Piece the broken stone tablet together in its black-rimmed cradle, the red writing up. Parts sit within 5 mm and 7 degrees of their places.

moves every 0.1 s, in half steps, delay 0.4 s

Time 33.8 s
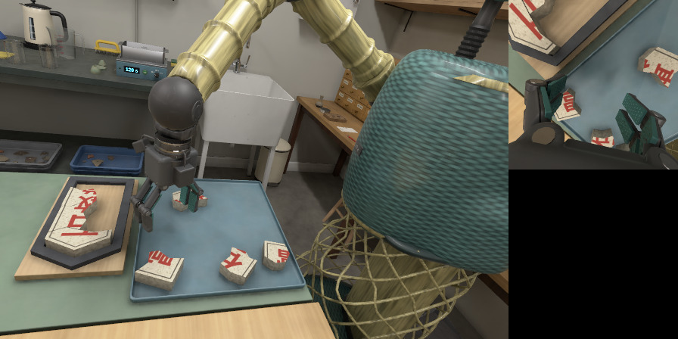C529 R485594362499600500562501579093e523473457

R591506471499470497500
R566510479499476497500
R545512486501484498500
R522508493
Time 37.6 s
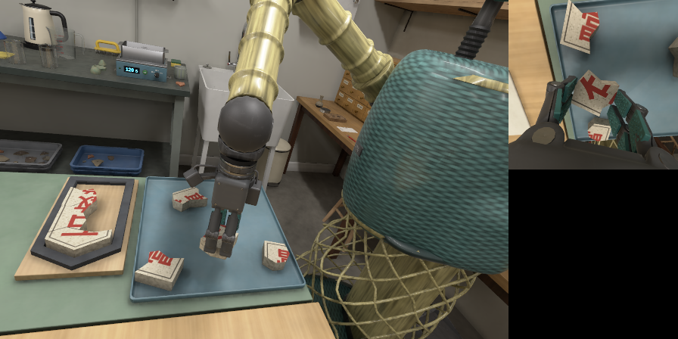C529 R505592354500600500511500599064e520477459

R387500519499468502500e478552505
R387500519501468503500e482550498
R399502515501474503500e487546491
R416504512501478503500e489544488
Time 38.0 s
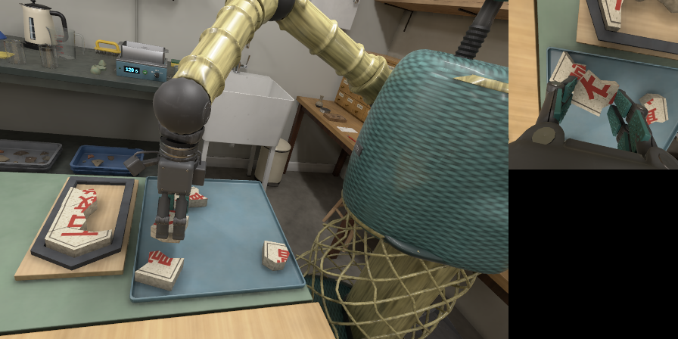C529 R477592359500600500484500599064e512491465

R440508508501482503500
R461508505499488502500
R482506502
hold
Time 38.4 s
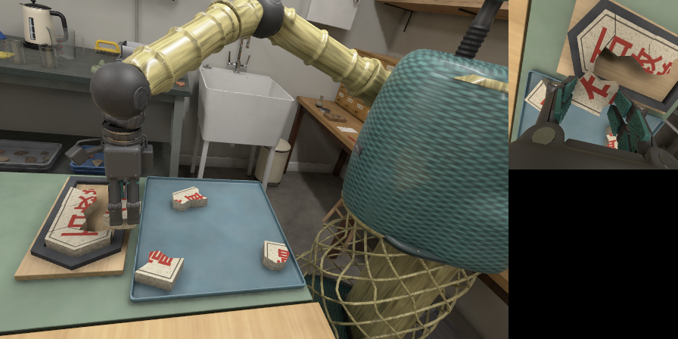C529 R456592362501600500465501594064e509500465

R501500498
hold
R500500500
hold
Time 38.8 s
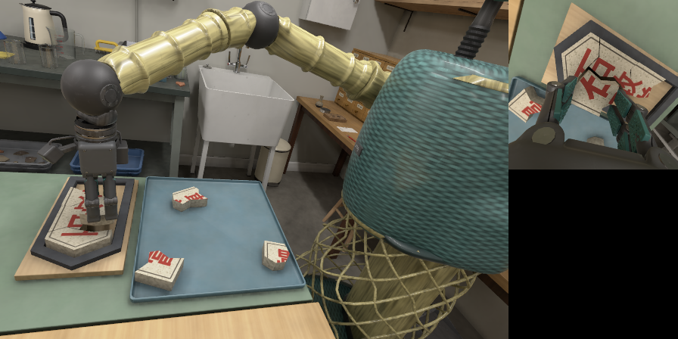C529 R446594364500600499456501590064e508506463

hold
hold
R501500498
R501506498500498500500
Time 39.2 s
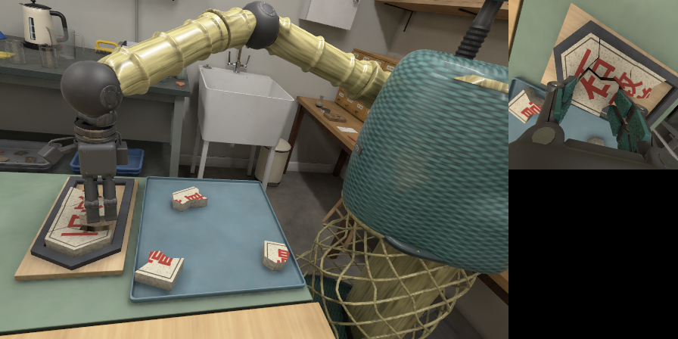C529 R445595364500600499456500590064e508506463

R503510499
R503510499
R501508498
R500508500
R500508500
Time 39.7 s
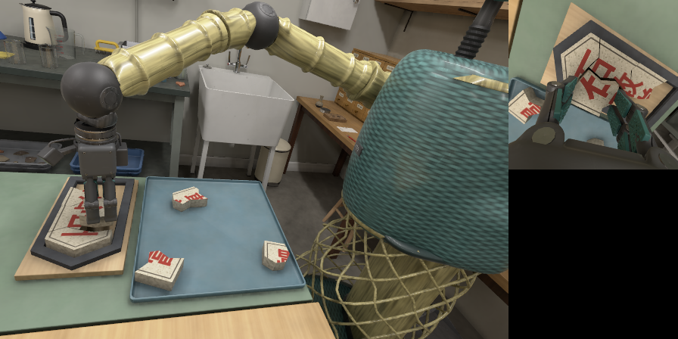C529 R446595364500600499455500590064e508507462

R498508499
R499508497
R499508497
R498508499
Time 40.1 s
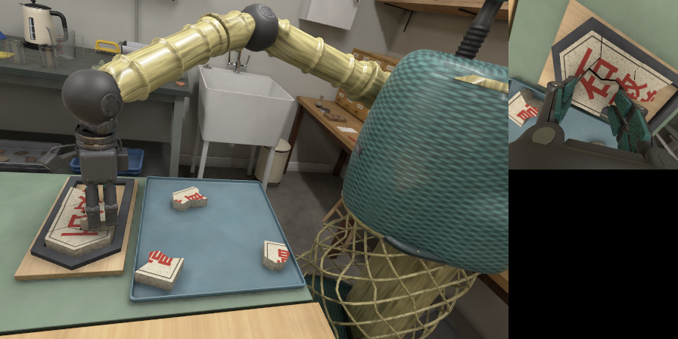C529 R446598364500600499455500589064e508508462

R500506500
R500506500
R500506500
R500506500
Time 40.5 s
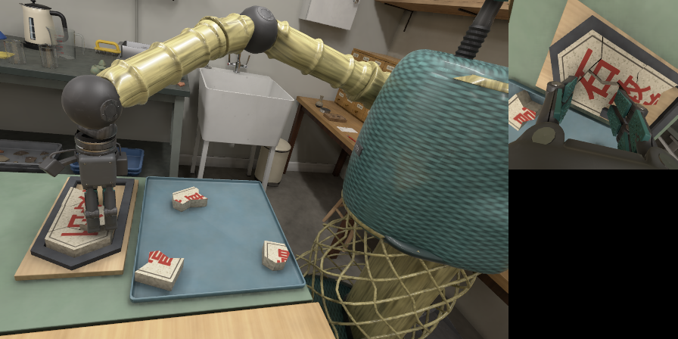C529 R445600363500600499455501589064e508509461

R500506500
R500508500
R500498500
hold
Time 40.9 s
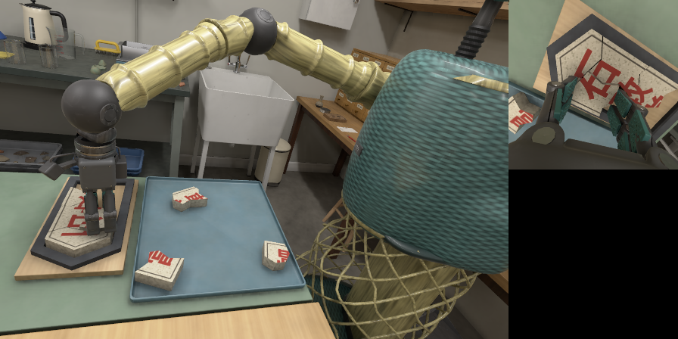C529 R445602363500600499455501589064e507510461

hold
hold
hold
hold
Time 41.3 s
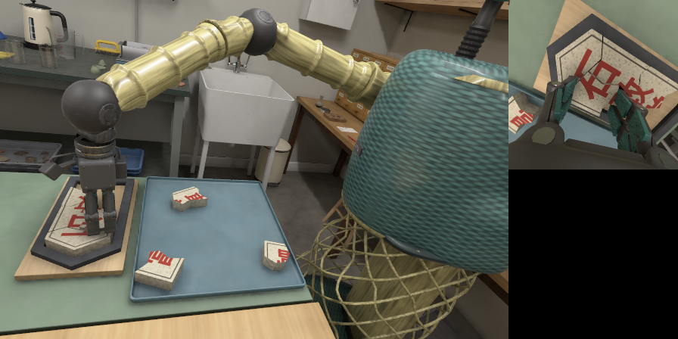C529 R445602363500600499455501589064e507510461

R501500498500500500510
R503500499500500500509
hold
hold
hold
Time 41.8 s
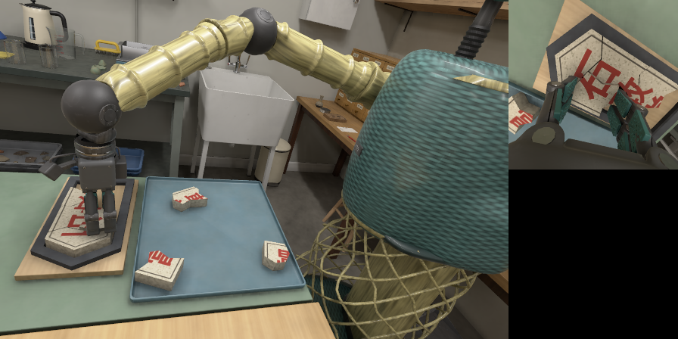C529 R445602363500600499455501589064e508510461

hold
R500488500
R502476501
R512468500500496500500
R526466500500492500500
R554474502500482500500e504466527
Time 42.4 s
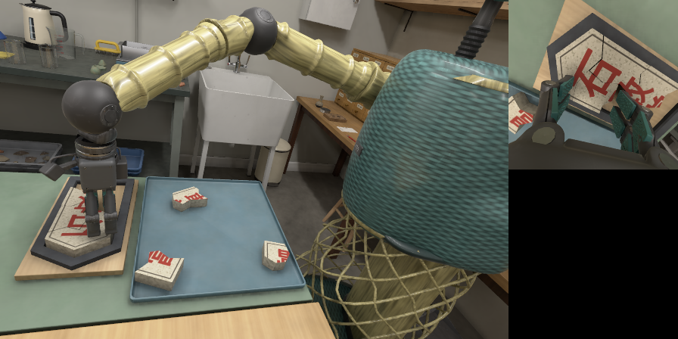C529 R445602363500600499455501589073e508510461

R582484503500474500506e504462534
R604494501500466500500e506462535
R617498500501462498509e507464533
R624500500501460498500e506470530
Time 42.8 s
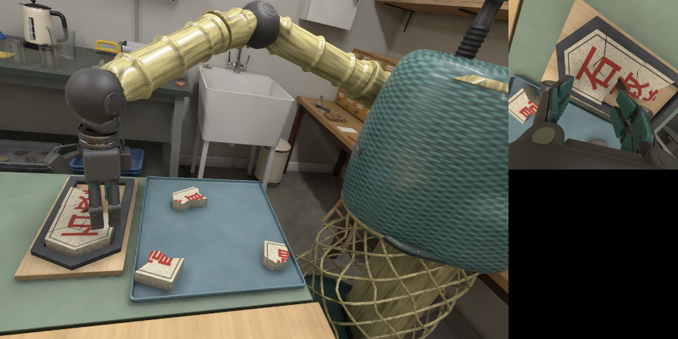C529 R448596363500600499453501588073e508505462

R621500501501462498500e508470524
R623500502501460498500e508474517
R621500501501460498500e507478514
R621500501501462498500e507480507
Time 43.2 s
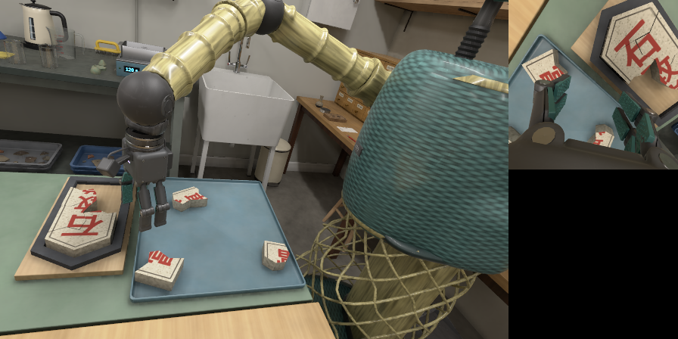C529 R470594364499600499433500574086e510496470

R623500502499460497500e508482503
R621500501499460497500e507484497
R620500499501462498500e507486490
R610504500501464498500e505492484
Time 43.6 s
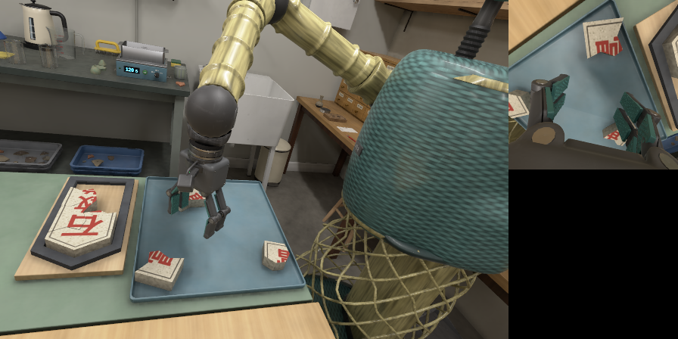C529 R496594364499600500414499551086e512490474

R598506500501468498500e504496483
R571508501501478498500e501500484
R548512500499486497500
R524510499499492497500
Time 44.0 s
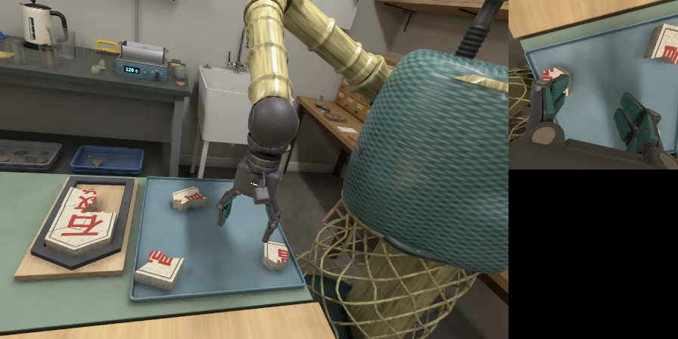C529 R523594365499600499403499523086e514485473

R508506498
R501502498500500500500
hold
hold
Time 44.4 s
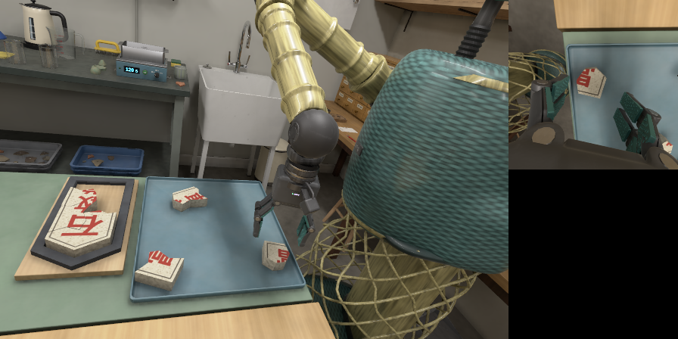C529 R539596365499600500400499505086e515484470

R500512500
R498526499500498500487
R499536497e493522488
R501540498e492524487
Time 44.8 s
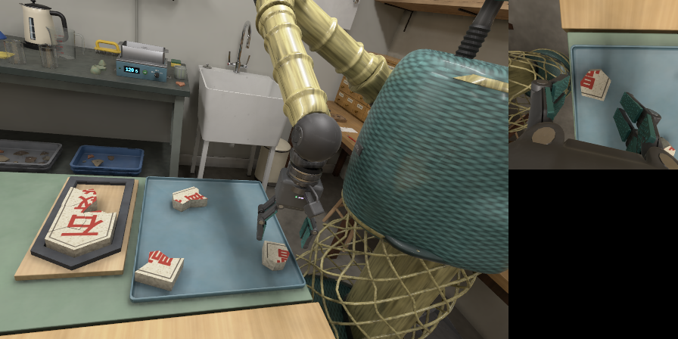C529 R541597365500600500400500504086e515485469

R500536500e493520488
R500528500
R502518501
R500508500
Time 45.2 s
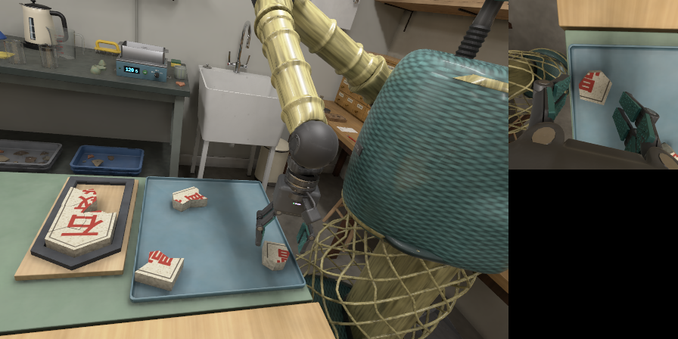C529 R540601365500600500400500503076e514487468

hold
hold
R500498500500500500471
hold
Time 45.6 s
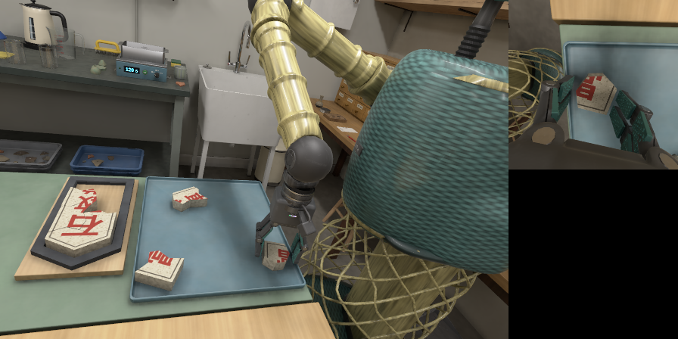C529 R540608365500600500400500503073e513490465

hold
hold
hold
hold
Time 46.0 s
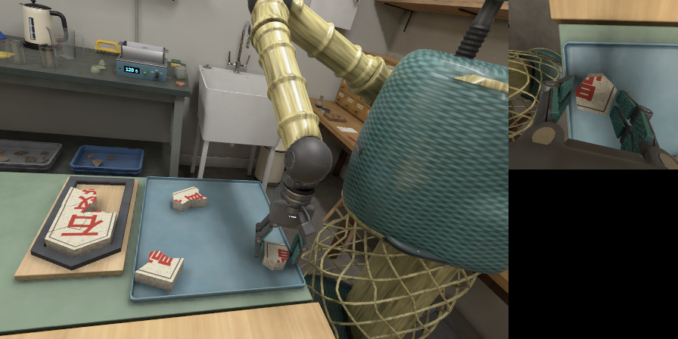C529 R540608365500600500400500503071e513490465

R501486498
R500470500
R491452503e505482522
R476442508500498500500e503482535
R448448514500496500500e499488545
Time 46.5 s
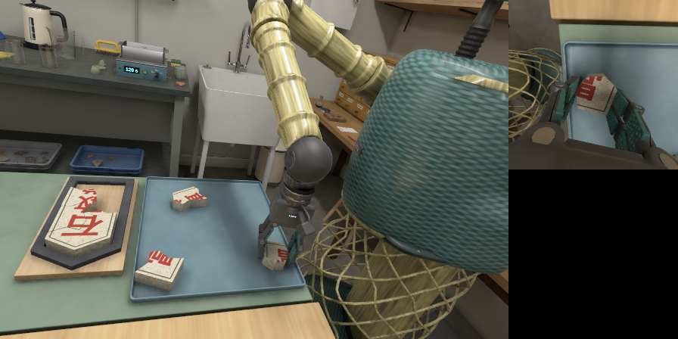C529 R540608365500600500400500503057e513490466

R420464520500494500500e495500552
R399480527500494500500e489514553
R389492530500492500500e488522552
R384498532500492500500e488526547
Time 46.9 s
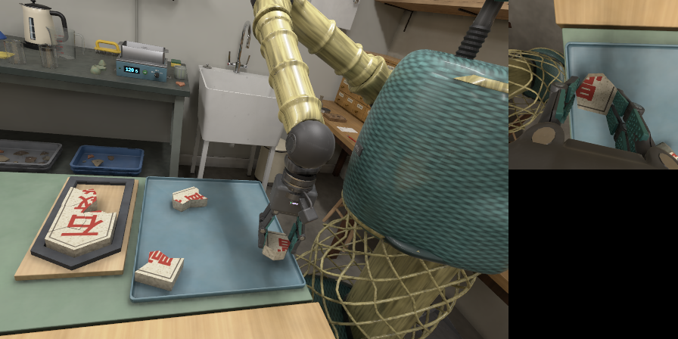C529 R538599365500600500400500502057e514486470

R382500531500492500500e489528538
R382498531501492503500e491526532
R382498531501492503500e490530527
R385500530501492503500e490530522
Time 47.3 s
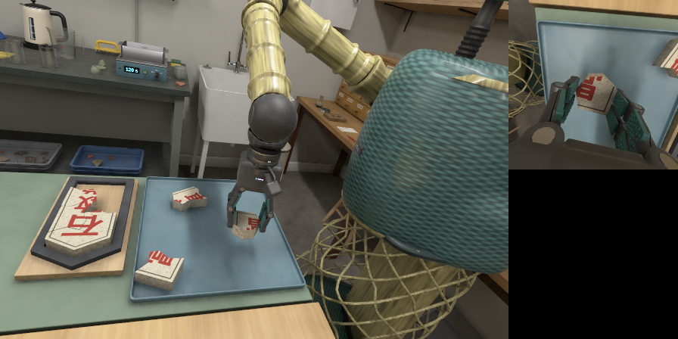C529 R514594372500600499400500496057e511491484

R384500532499492502500e492526516
R384500532499492502500e492526512
R383498529501492503500e491532503
R386498528501494503500e491532496
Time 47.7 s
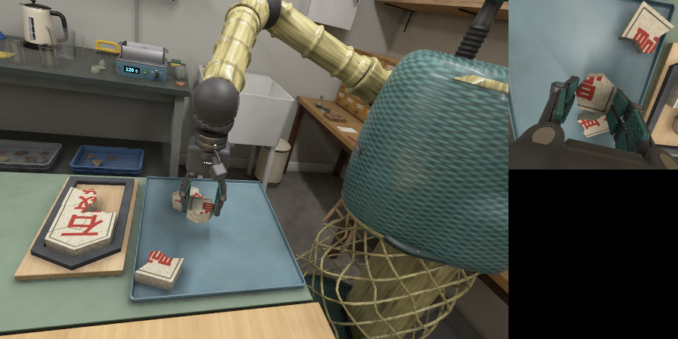C529 R491594377501600500400500491057e509496490

R383498529501494503500e490532489
R383498529500492500500e490536482
R386500528499492502500e490534475
R394502527501492503500e493534471
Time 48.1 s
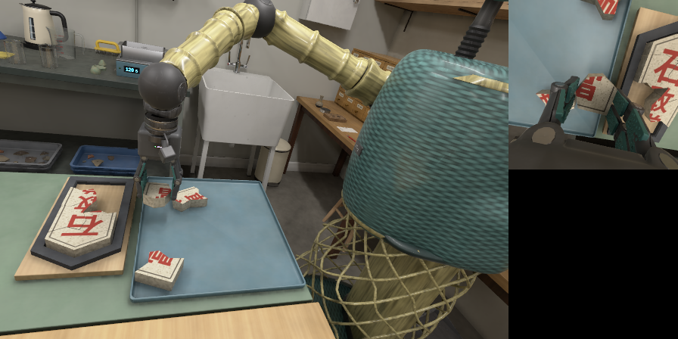C529 R465594384500600500401500485057e507503492

R409504522501494503500
R435508515501496503500
R456508509501496503500
R479506503
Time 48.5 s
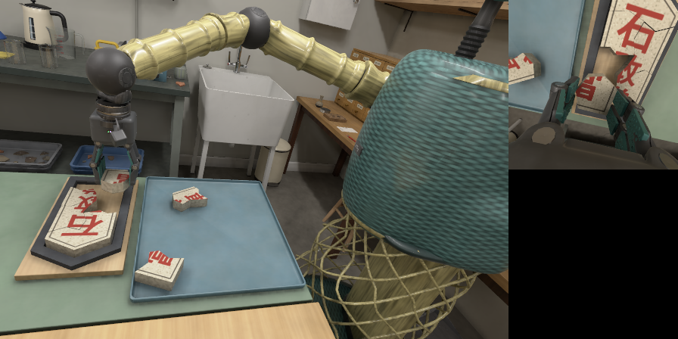C529 R440594391501600499402501479057e505511489

R494502498
R499500497
hold
hold
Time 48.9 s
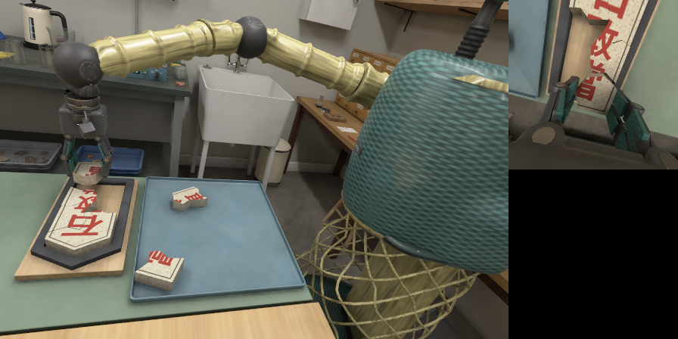C529 R423596395501600499403500475057e504517482

R500500500
R500504500
R500506500
R500508500
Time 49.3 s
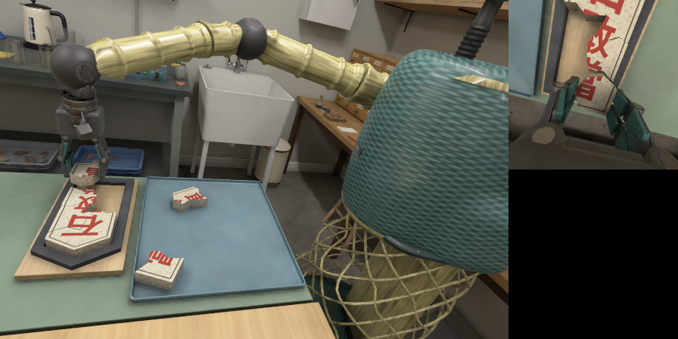C529 R423596395500600500403500475057e504517482

R501508498
R501508498
R501508498
R501510498
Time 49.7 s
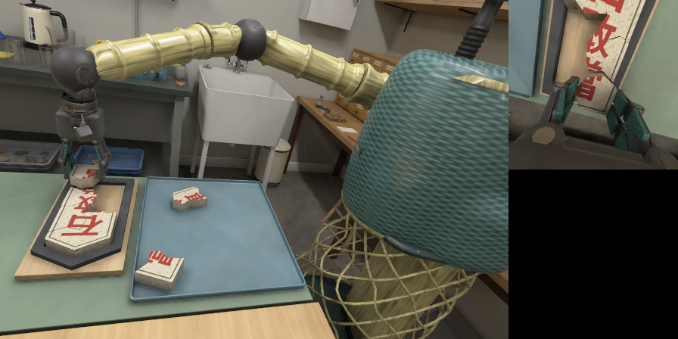C529 R423597395500600500403500475057e504518482

R501510498e499512502
R501508498
R500508500
R501508498
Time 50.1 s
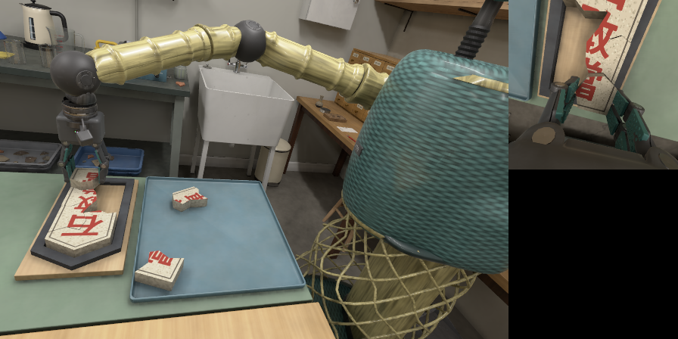C529 R423600395500600500403500475057e503519481

R501508498
R500508500
R500506500
R502506501
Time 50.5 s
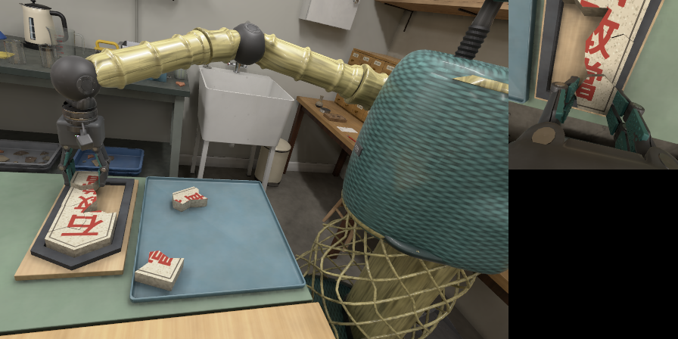C529 R423602395500600500403500475057e503521481

R502508501
R500508500
R501504498
R500498500
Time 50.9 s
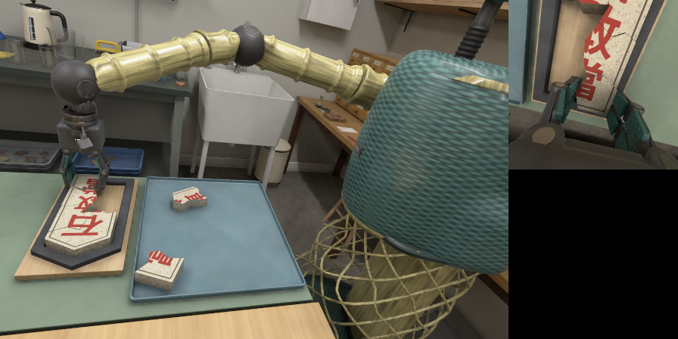C529 R423604395500600500403500475057e503522481

hold
hold
hold
hold
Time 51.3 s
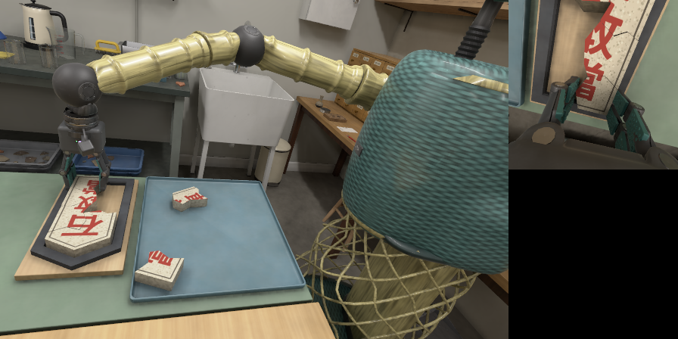C529 R423605395500600500403500475057e503522481

hold
R501500498500500500510
hold
hold
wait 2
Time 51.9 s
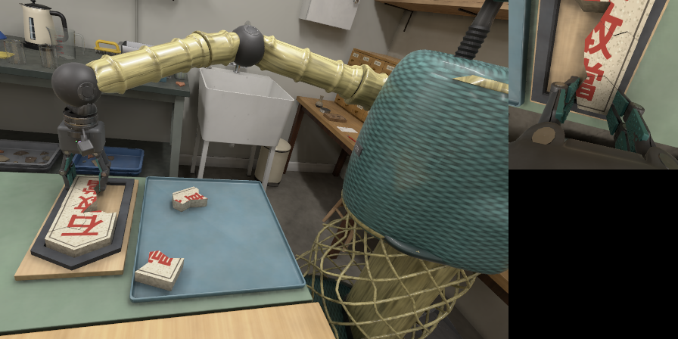C529 R423605395500600500403500475064e503522481

hold
R500488500
R502476501
R512462500500496500500
R527458503500490500500
R551462507500478500500e507462545
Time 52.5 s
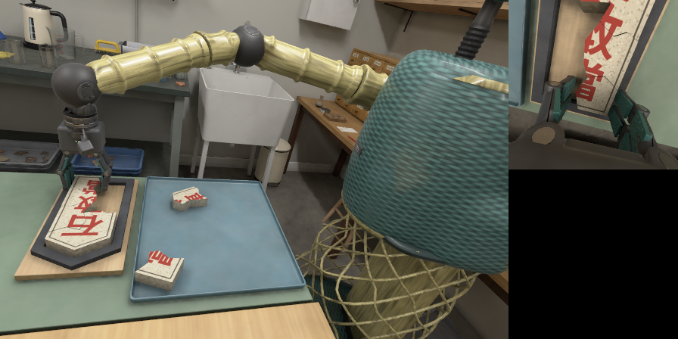C529 R423604394500600500403500475068e503522481

R574472508500468500521e507468559
R594484509500460500500e510466566
R609492509501454498540e511470567
R613498509501452498500e511476560
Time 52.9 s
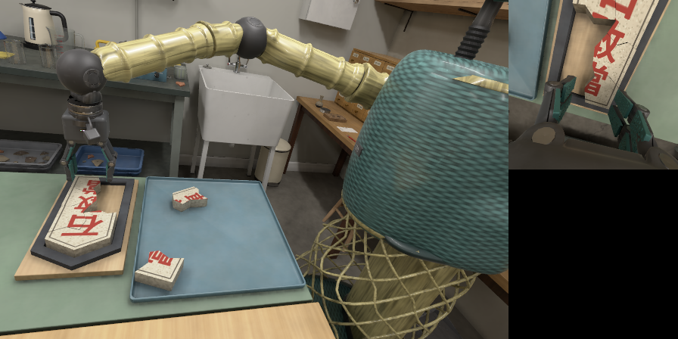C529 R427597395500600500405499470068e504517484

R610500510499452497500e512480555
R610502510499452497500e512482548
R609500509499454497500e510488543
R597502509501460498500e509494534
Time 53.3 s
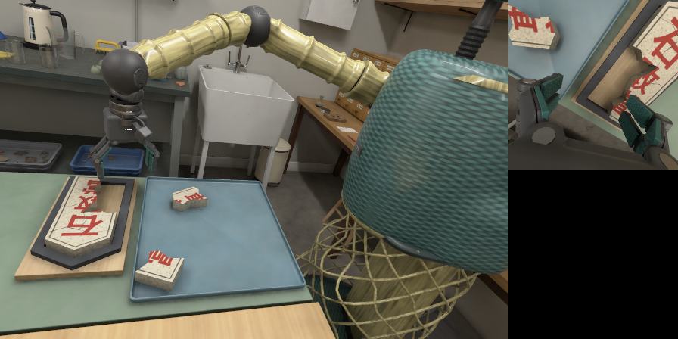C529 R448594397499600500419499442109e506509498

R579508506501466498500e505498525
R557512504499474497500e502504516
R538512501499484497500e500506507
R521508501501492498500
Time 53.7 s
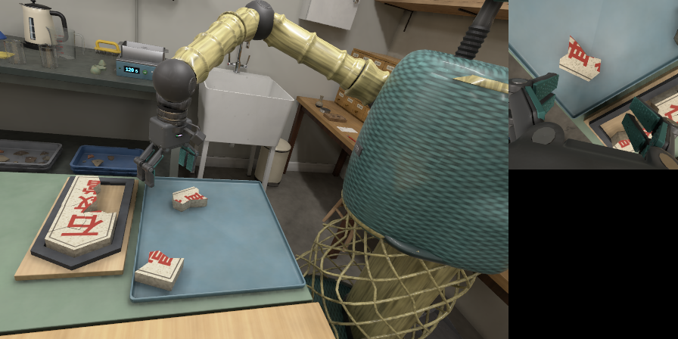C529 R472594399499600499444499417111e508505509

hold
R500502500
hold
hold
